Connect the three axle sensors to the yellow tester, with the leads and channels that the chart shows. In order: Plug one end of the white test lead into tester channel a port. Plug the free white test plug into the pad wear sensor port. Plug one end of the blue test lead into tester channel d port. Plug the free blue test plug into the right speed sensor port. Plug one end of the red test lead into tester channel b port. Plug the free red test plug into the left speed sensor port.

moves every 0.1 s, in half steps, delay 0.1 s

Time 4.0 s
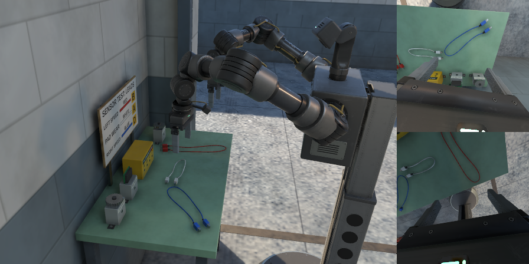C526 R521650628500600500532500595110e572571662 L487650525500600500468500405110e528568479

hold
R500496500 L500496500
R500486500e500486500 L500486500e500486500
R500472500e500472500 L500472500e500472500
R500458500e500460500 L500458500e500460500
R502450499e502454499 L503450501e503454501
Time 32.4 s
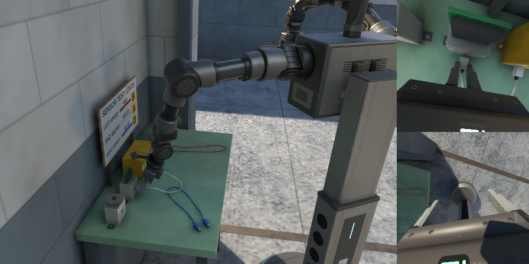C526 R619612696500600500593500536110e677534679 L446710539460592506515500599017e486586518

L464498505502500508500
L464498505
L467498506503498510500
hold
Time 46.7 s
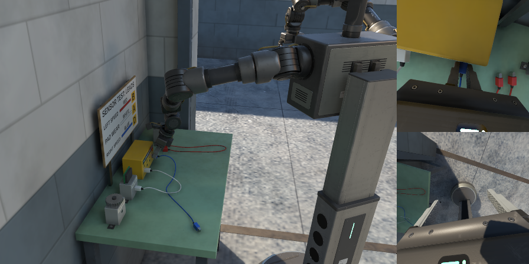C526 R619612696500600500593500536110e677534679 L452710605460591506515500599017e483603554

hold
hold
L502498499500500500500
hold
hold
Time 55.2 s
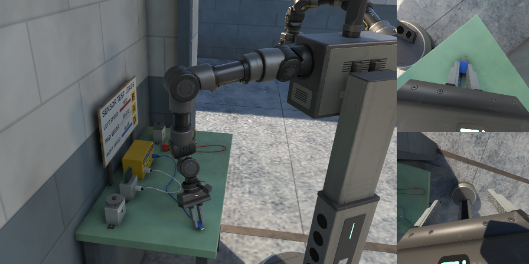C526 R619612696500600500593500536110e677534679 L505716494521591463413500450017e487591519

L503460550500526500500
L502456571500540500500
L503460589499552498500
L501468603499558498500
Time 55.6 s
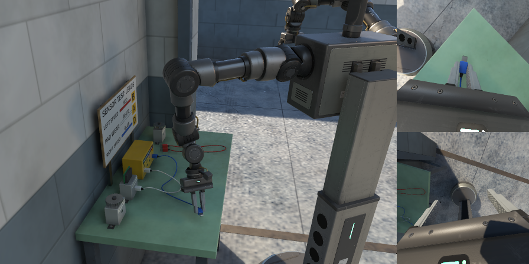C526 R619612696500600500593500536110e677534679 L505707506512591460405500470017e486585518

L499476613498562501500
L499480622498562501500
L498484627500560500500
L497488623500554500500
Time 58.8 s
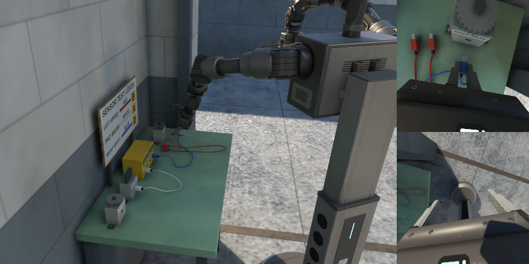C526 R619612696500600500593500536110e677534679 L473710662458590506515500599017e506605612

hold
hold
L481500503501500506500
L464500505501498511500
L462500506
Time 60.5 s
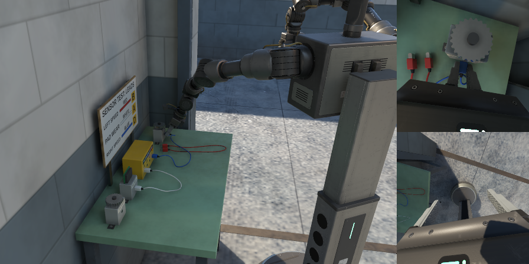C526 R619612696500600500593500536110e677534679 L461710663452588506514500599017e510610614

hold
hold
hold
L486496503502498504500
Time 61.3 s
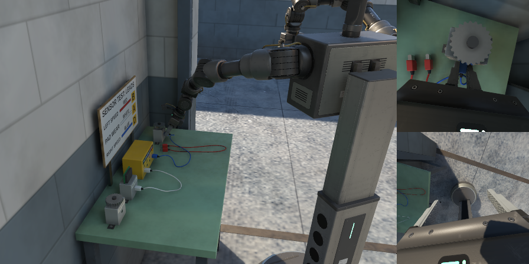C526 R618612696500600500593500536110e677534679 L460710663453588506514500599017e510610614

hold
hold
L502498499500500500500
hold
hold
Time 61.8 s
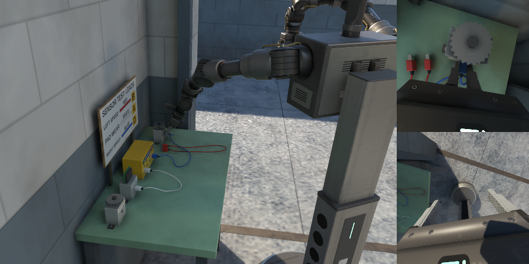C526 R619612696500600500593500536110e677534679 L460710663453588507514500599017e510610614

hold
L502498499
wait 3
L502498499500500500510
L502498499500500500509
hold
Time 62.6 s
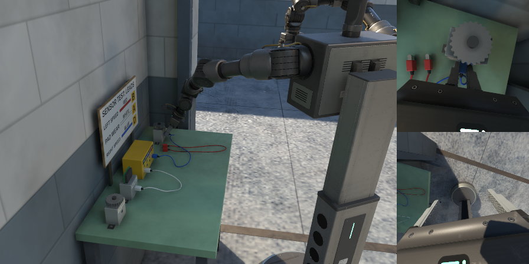C526 R619612696500600500593500536110e677534679 L461710663453588507514500599022e510610614

hold
L500498500
L507492496
L516480492502498499500
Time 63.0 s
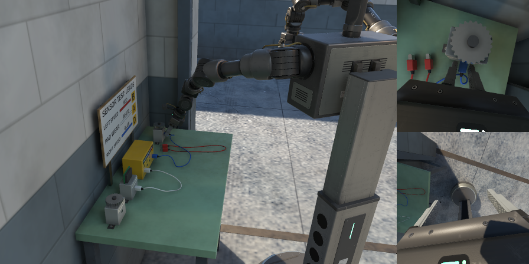C526 R619612696500600500593500536110e677534679 L461710663453588507514500599026e509609613

L524464481505496497500
L529456465512494496500
L531452446522490495500
L530458426530486493495
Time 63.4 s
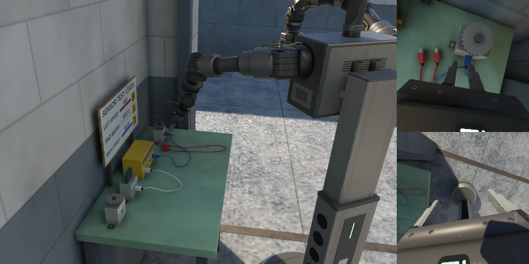C526 R619612697500600500593500536110e677534679 L466702658454588510511494599026e501601607

L523472412537484493500
L513494403539482493500
L501516405540482495500e457506363
L491532412537484497500e474516383
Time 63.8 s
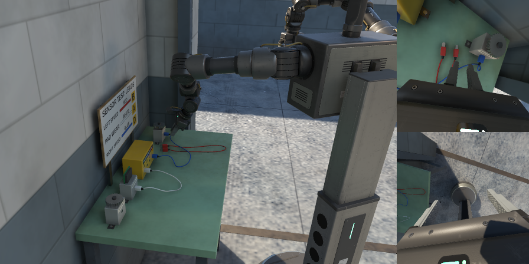C526 R619612696500600500593500536110e677534679 L470698641455585528498468595021e486595581

L485540431529488499500e488522414
L483540450522492500500e496526439
L485530474513496500500e501524466
L488522486e503518483
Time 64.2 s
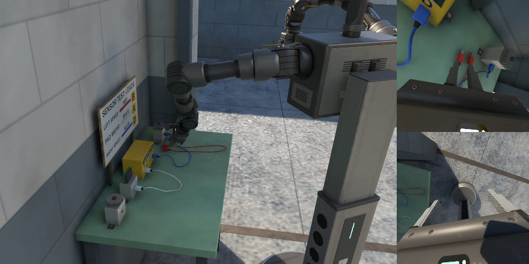C526 R619612696500600500593500536110e677534679 L467706628453579540491451587021e483599562

L494512496e502510495
L497506499500500500500
hold
L500500500
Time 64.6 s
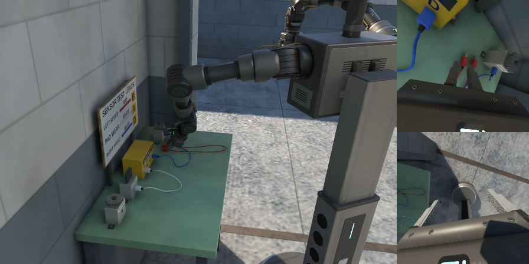C526 R619612696500600500593500536110e677534679 L466708627453578540490450586021e483602560

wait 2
L494514505
L486526512
L485528514
L487524514
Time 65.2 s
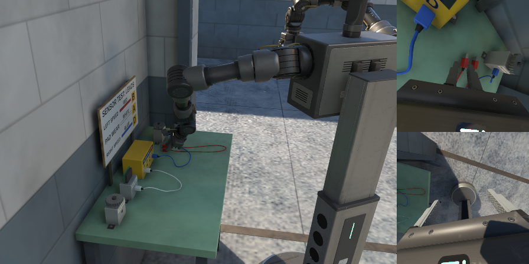C526 R619612696500600500593500536110e677534679 L464711628453578540490450586021e484604562

L489518510
L492512506
L495508507
L496508509
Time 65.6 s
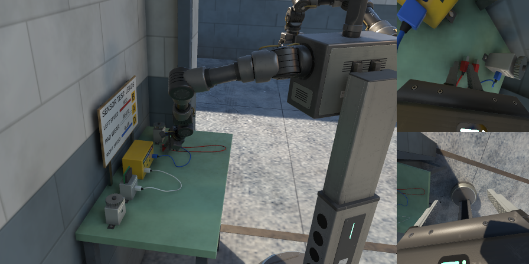C526 R619612696500600500593500536110e677534679 L462714630453578540490450586021e485607565

L495508512
L496508509
L496510506
L497510504496500500500
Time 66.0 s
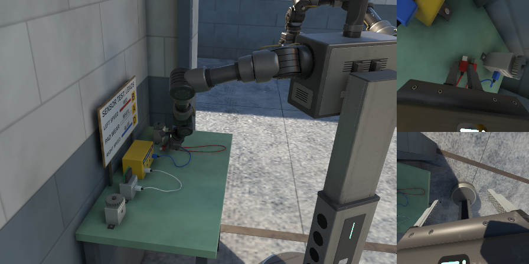C526 R619612696500600500593500536110e677534679 L462714633453578541491449586021e485607567

L498508501483500497500
L499508503471500497500
L499510503464500496500
L497508504462500497500
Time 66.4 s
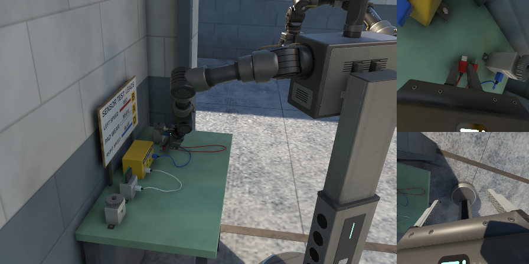C526 R619612696500600500593500536110e677534679 L461715634454582533490458590020e486607572

L497508504462500497500
L497508504464500496500
L497506504464500496500
L499504503467500497500
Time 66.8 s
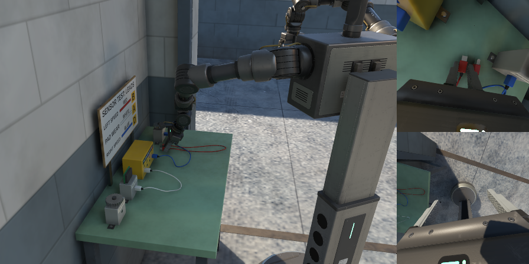C526 R619612696500600500593500536110e677534679 L461716634456589510489484598021e491608585

L501502502477500498500
L501500502
hold
L499500498502500499479
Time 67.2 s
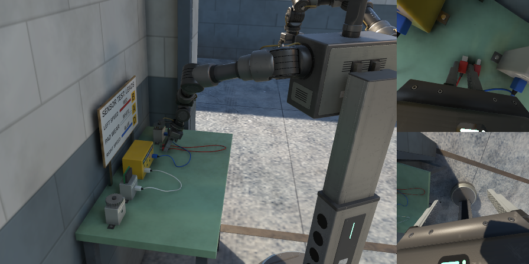C526 R619612697500600500593500536110e677534679 L461717635458591495489501599021e496610595

hold
L500498500
hold
hold
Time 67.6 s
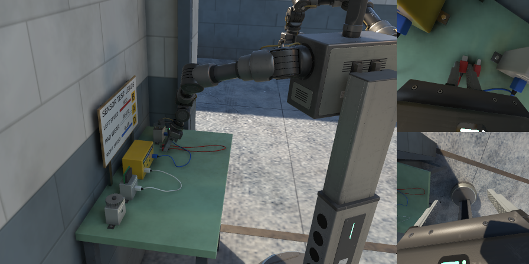C526 R619612696500600500593500536110e677534679 L461717634458591496489500599017e496610595

hold
hold
hold
hold
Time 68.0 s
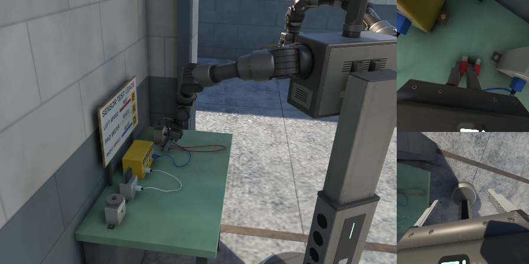C526 R619612696500600500593500536110e677534679 L461717635458591495489500599017e496610595

hold
L501490497
L503476492e487476493
L507458478501504502500
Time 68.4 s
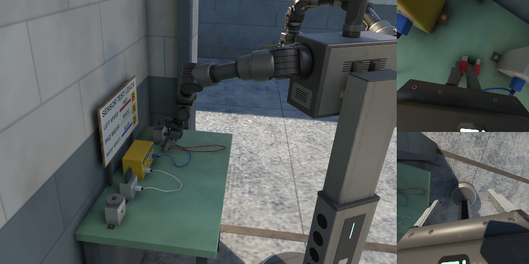C526 R619612696500600500593500536110e677534679 L461716634458591495489500599017e496609594

L510448463500506500500
L515442441500510500500
L518442421500512500500
L521454404498514501500
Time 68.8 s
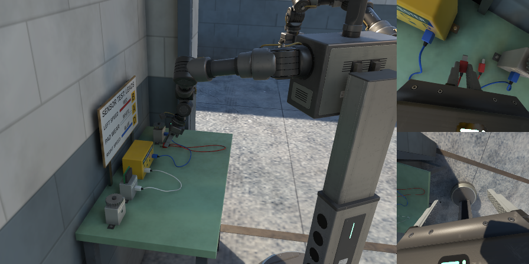C526 R619612697500600500593500536110e677534679 L464705625457590498495499600017e489600585

L521472395498514501500
L517492388500516500500
L512506386499516498500e484482389
L500520390499514498500e492488396
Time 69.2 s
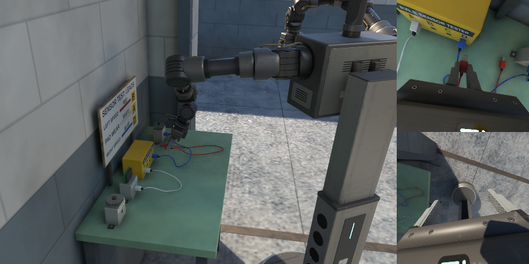C526 R619612696500600500593500536110e677534679 L467700604457590502505500600017e482594563

L488530401500512500500e501504401
L476536418500510500500
L472534440500508500500
L476524467
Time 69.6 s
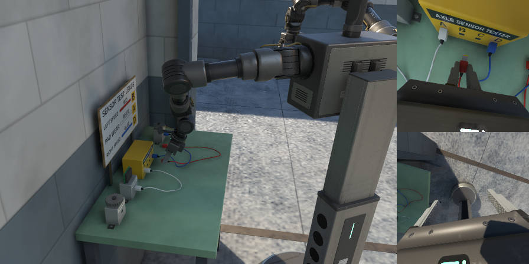C526 R619612696500600500593500536110e677534679 L465706585458590505513500599017e481593544

L483516484
L491508496
L496504497
L497502499
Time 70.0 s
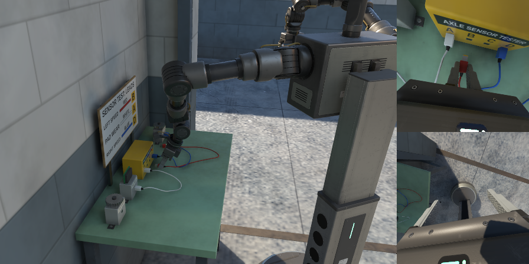C526 R619612696500600500593500536110e677534679 L461710582458590506514500599017e482594541

hold
L500500500
hold
hold
L484500504501500497500
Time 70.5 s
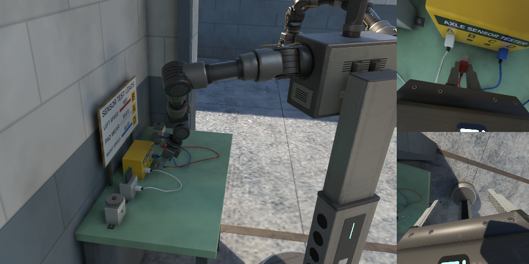C526 R619612696500600500593500536110e677534679 L461710581458590506514500599017e482594541

L468500507499500494500
L463500507
L472500507
L481500503
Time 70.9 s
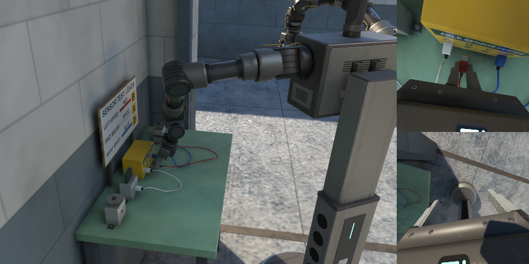C526 R619612696500600500593500536110e677534679 L456710583460592506514500599017e482594542

L486500503
L489500501
L491498500
L489498501
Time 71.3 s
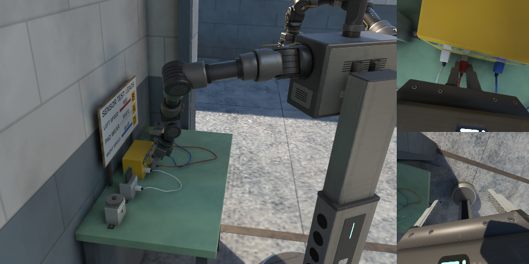C526 R619612696500600500593500536110e677534679 L453710583460592505514500599017e482594543

L487500502
L483500502502500504500
L479498502501500506500
L472498503501500506500
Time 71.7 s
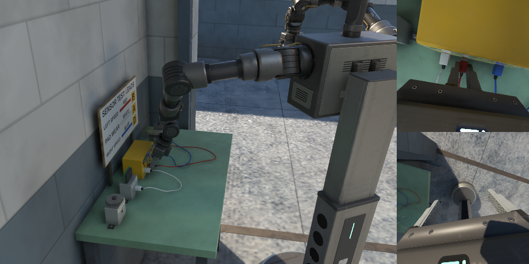C526 R619612696500600500593500536110e677534679 L451710584461592506515500599017e482594543

L466498504502500508500
L466498504
hold
hold
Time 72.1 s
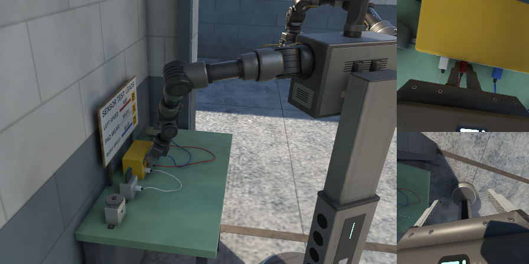C526 R620612696500600500593500536110e677534679 L449710584460592507516500599017e482595543

hold
L485498501500498504500
L496498500500498500500
L502500499
L506500499
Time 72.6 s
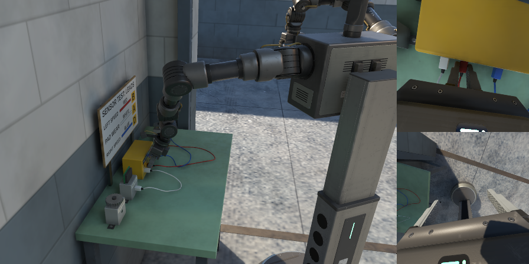C526 R619612696500600500593500536110e677534679 L449710584461592506515500599017e482595543

hold
hold
L502498499500500500500
hold
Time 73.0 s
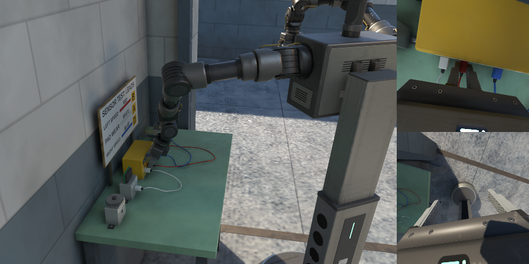C526 R619612696500600500593500536110e677534679 L449710584460591507515500599017e482595543

hold
hold
L502498499500500500510
L502498499500500500509
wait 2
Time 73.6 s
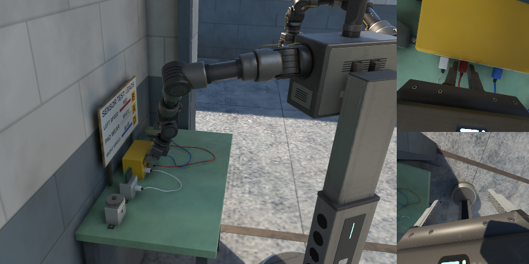C526 R619612696500600500593500536110e677534679 L449710584460591507515500599026e482595543

L501498502
L508490503500498500500
L516478505
L530462519506494499500
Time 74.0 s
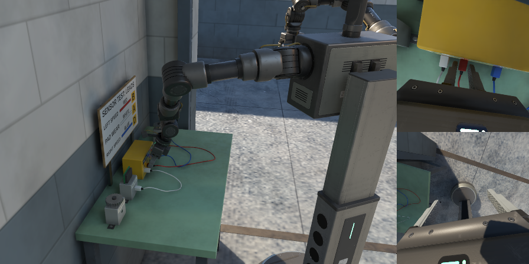C526 R619612696500600500593500536110e677534679 L450709584460591506514500599026e482594542

L541446537514492497500
L550442567526486498500
L553450590533480499495
L548470612538478501500
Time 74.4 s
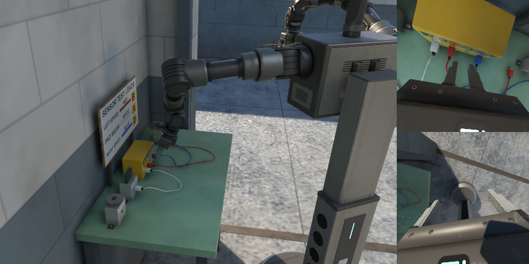C526 R619612696500600500593500536110e677534679 L459698594460590515507486599026e482590538

L541492625539478502500
L531516630538478503500e500534583
L518532628533480503500
L504542613527484504500
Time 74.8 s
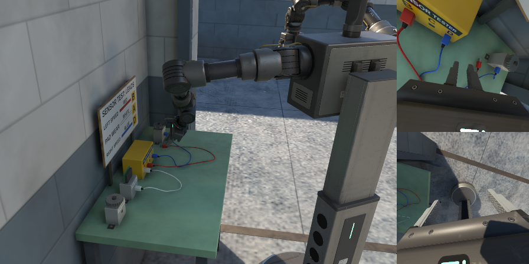C526 R619612696500600500593500536110e677534679 L466698619455584532492461592021e481594549

L496546589520488503500
L492540560
L492528533505498502500
L494514514
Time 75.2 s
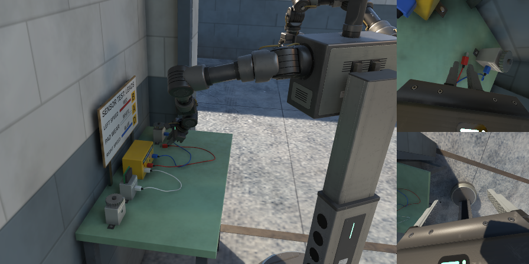C526 R619612696500600500593500536110e677534679 L465706636451579538486450586021e484604565

L496508506
hold
hold
L500500500
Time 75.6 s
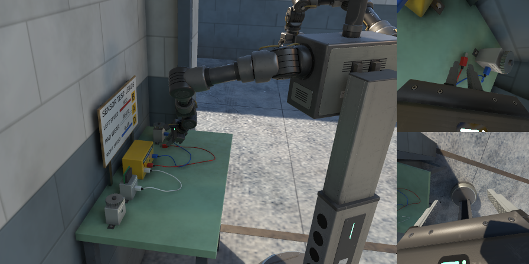C526 R619612696500600500593500536110e677534679 L465708637451578538486450585021e485606567

hold
hold
L491512505500504500500
L485524510500508500500
L483530511
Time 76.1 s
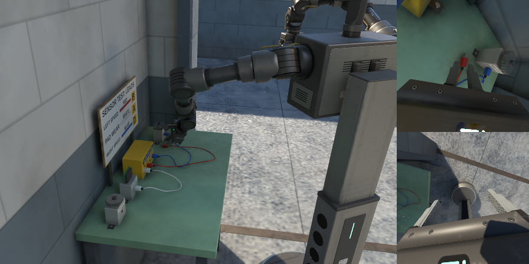C526 R619612696500600500593500536110e677534679 L463710638451578539488450586021e485606567

L486526512
L488518508
L493512508
L496506506
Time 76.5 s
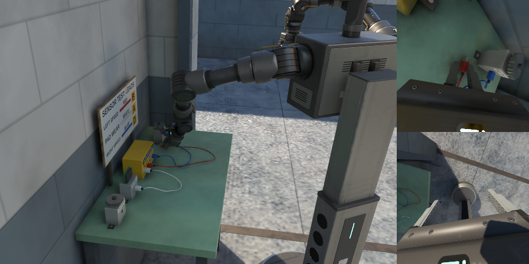C526 R619612696500600500593500536110e677534679 L461714640452578540489450586021e487610570

L495506507e504500516
L496508509
L496508509
L496508506497500499500
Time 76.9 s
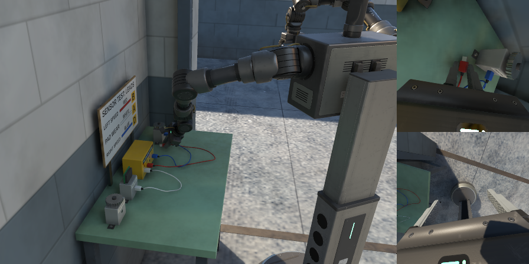C526 R619612696500600500593500536110e677534679 L461714642452578541490449585021e488610573

L497508504
hold
L500504500500500500490
L499504498500500500480
